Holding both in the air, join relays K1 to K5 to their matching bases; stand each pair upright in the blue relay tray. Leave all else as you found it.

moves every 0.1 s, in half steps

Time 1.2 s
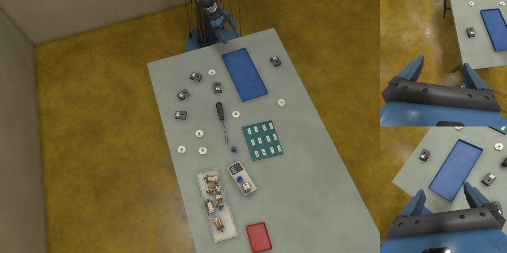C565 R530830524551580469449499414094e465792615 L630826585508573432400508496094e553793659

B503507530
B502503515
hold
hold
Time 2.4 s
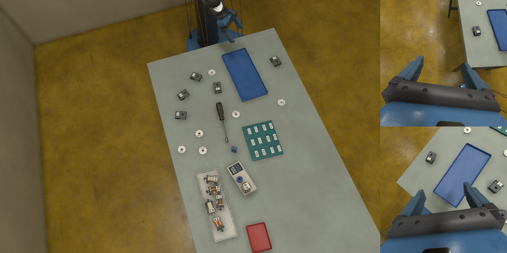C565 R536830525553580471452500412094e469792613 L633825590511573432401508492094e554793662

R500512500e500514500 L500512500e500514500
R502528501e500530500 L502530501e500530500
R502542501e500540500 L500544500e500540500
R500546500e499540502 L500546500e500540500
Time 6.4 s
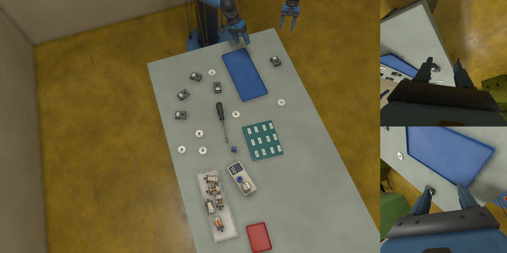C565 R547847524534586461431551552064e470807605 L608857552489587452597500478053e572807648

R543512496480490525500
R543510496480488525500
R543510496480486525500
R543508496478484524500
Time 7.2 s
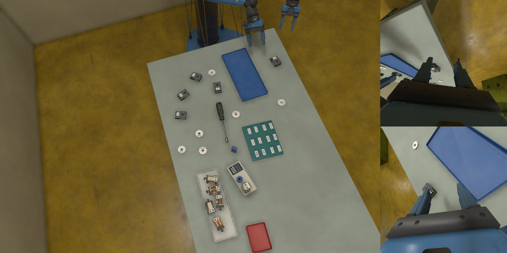C565 R564851522517577439409536520064e483807595 L609857552488587451597500477053e572807648

R542506497477480519500
R542506497478480517500
R541508495479478515500
R541508495477476514500
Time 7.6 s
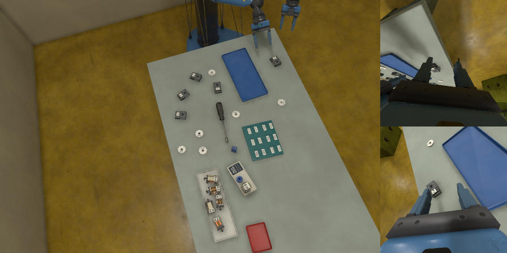C565 R575853521519567428403523496064e489806593 L609857552488587451597500477053e572807648

R540508496477476514500
R538510495477476514500
R536512494478476512500
R536514494479476511500
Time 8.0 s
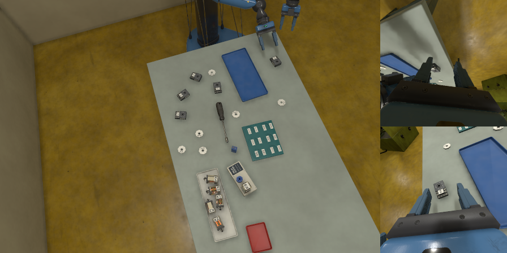C565 R583855520525557422403512478064e494806592 L609857552488587451597500477053e572807648

R533516492479476511500
R527516491482478510500
R518514494487482506500
R508510498492488505500
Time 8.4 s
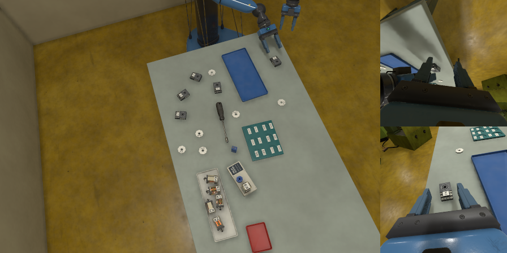C565 R589859519535548419408501460064e497805591 L609857552488587451597500477053e572807648

R501506498
hold
hold
hold
hold
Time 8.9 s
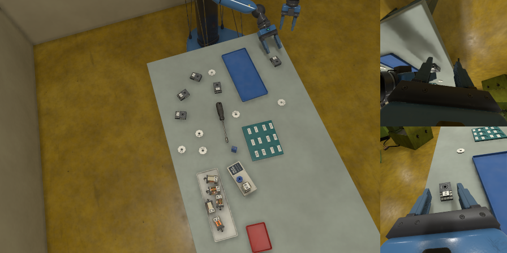C565 R589860519536547420409500459064e497805591 L609857552488587451597500477053e572807648

R501512494498500499500
R503526488
R507538481
R508546479
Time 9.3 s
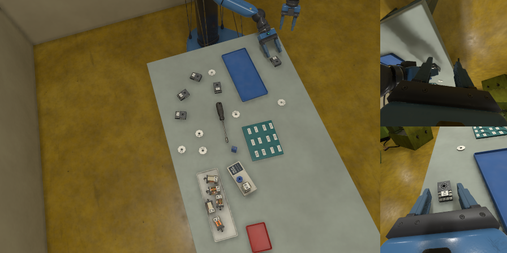C565 R590866515536547419409500459064e501804589 L608857552488587451597500477053e572807648

R507540481
R506530487
R504520490
R500510496
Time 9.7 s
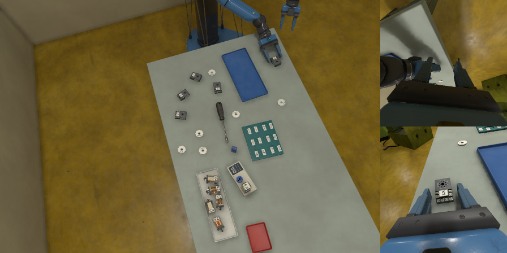C565 R591872512536547419409500459064e508801585 L609857552488587451597500477053e572807648

R500504500
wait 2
R500500500500500500460
R500500500500500500460
R500498500500500500460
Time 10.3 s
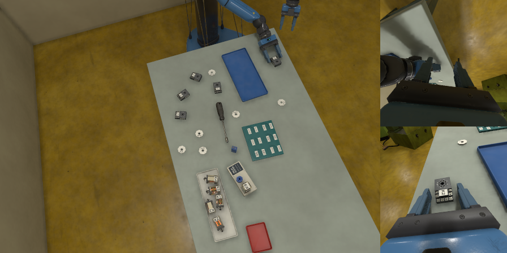C565 R591873512536547419409500459063e509801585 L609857552488587451597500477053e572807648

R500498500500500500460
R500500500500500500460
R500500500500500500490
R500500500500500500490
R500500500500500500490
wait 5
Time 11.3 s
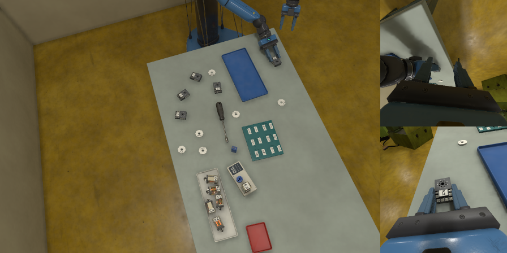C565 R591873512536547419409500459039e509801585 L609857552488587451597500477053e572807648

R500490500 L500480500
R500478500501502498500 L500462500
R497468501504506493500 L500454500
R494462501507510488500 L500458500
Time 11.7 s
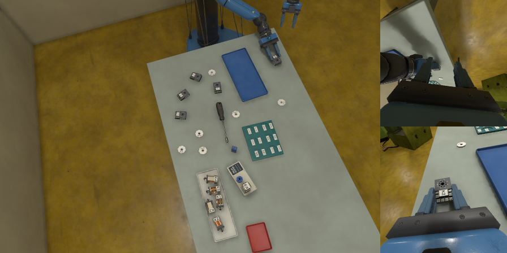C565 R591869512535547419408503461039e506802586 L609850552488587451597500477053e573807648

R493468503509516482500 L499474502
R491478504512522477500
R487486506514522473500 L500500500
R486490508514522473500
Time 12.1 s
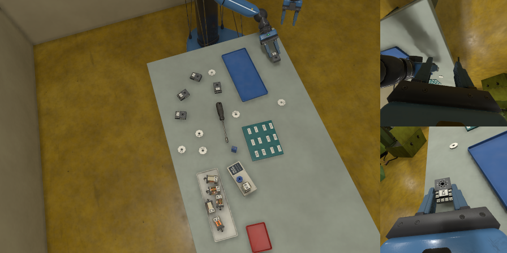C565 R589863513532550419405522476039e502803588 L609847552488587451597500477053e573807647

R484490507514524473500
R484490507514524473500
R483492508513522475500
R483492508513524475500
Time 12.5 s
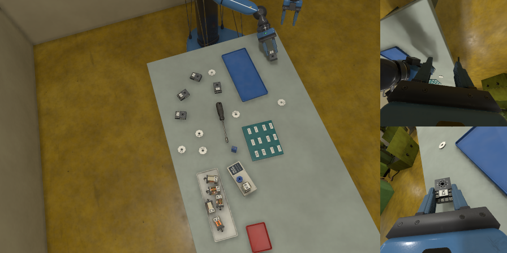C565 R585862515528553420409542496039e499804589 L609847552488587451597500477053e573807647

R483492508514524473500
R483492508512524472500
R481494507511524474500
R483494508513524475500
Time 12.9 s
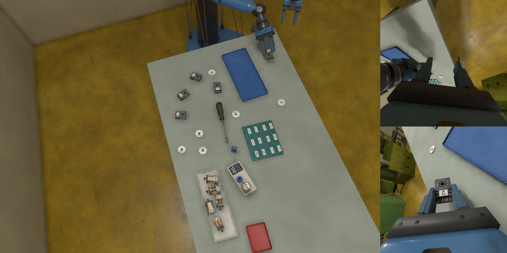C565 R582860517524556420421559518039e496805591 L609847552488587451597500477053e573807647

R482494510513524475500
R482494510511524474500
R483494508511524474500
R483494508511524474500
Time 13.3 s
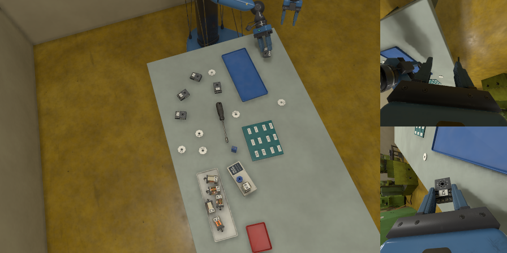C565 R578859519520559422439570537039e493806592 L609847552488587451597500477053e573807647

R482494510511524474500
R482496510511524474500
R483496508510524476500
R480496509510526476500
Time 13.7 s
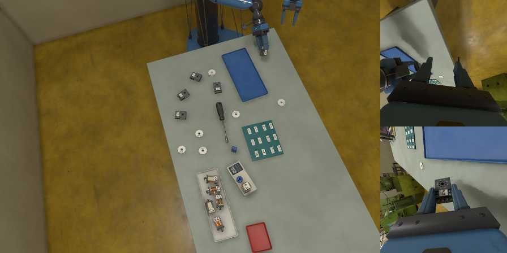C565 R574858521518562424462576553039e490806593 L609847552488587451597500477053e573807647

R482496510511526474500
R483496508511524474500
R483494508510524476500
R482496510510526476500
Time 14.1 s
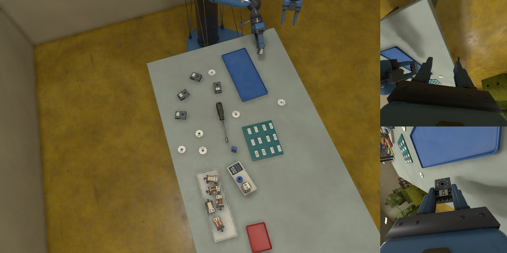C565 R570857523516566426489575565039e486807594 L609847552488587451597500477053e573807647

R482496510509526475500
R483494508509526475500
R482496510510526476500
R482496510510526476500
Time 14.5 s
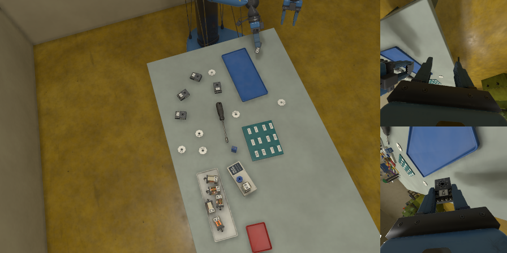C565 R566856525514569429517569570039e483807595 L609847552488587451597500477053e573807647

R483496508510526476500
R483496508510526476500
R483494508509526475500
R484494511509526475500
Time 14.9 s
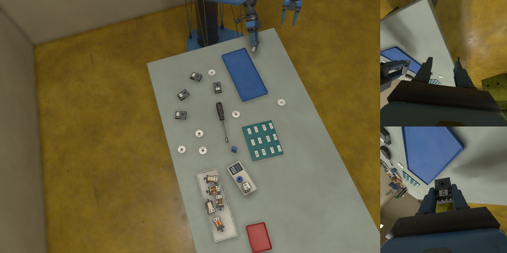C565 R562855527513571431540560570039e480807597 L609847552488587451597500477053e573807647

R484496511510526476500
R482496510510526476500
R483494508510526476500
R482496510510528476500
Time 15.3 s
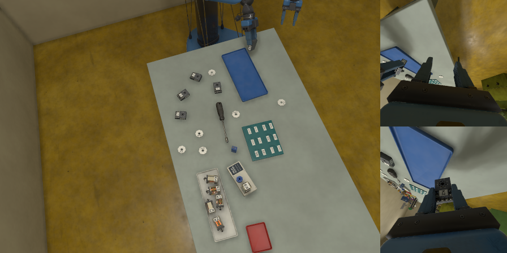C565 R558854529514574435567542562039e476807598 L609847552488587451597500477053e573807647

R484496511510528476500
R485494509508526476500
R483496508508526476500
R483496508509526477500
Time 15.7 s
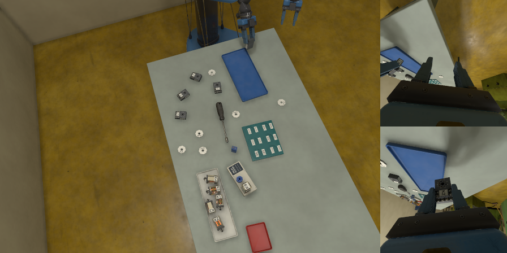C565 R554854531514577437584524548039e473807600 L609847552488587451597500477053e573807647

R490496505506516487500
hold
R502500501500500500500
R502500501
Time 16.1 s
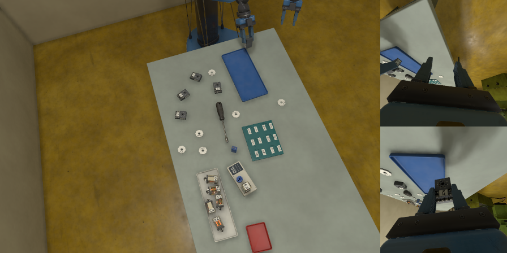C565 R553853532514577438589517542039e472807600 L608847552488587451597500477053e573807647

hold
hold
R492498505505512489500
R485496509508524479500
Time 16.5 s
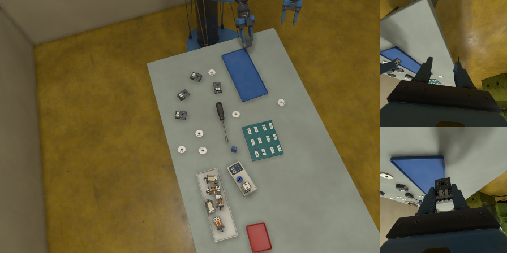C565 R552853533515578439592511537039e471807600 L609847552488587451597500477053e573807647

R482494510509528477500
R482494510510528476500
R483496508510526476500
R485496509509526477500
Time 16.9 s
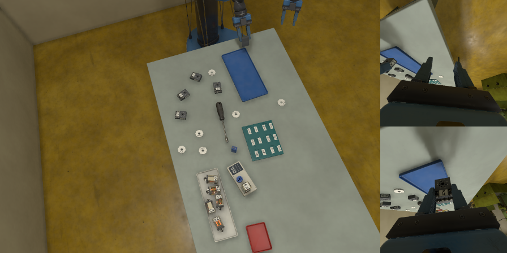C565 R548852535517580442598491517039e467807603 L609847552488587451597500477053e573807647

R484494511509528477500
R484494511510528476500
R485494509510528476500
R483496508509528477500
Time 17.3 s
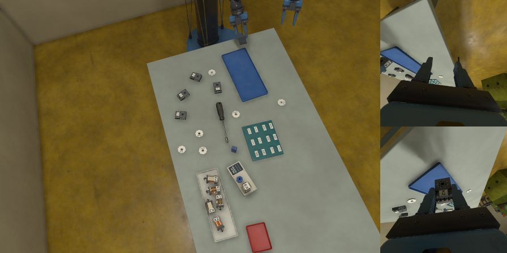C565 R545851537519581445596473494039e463806605 L609847552488587451597500477053e573807647

R483496508511528479500
R482494510511528479500
R484494511509526477500
R485496509510526476500
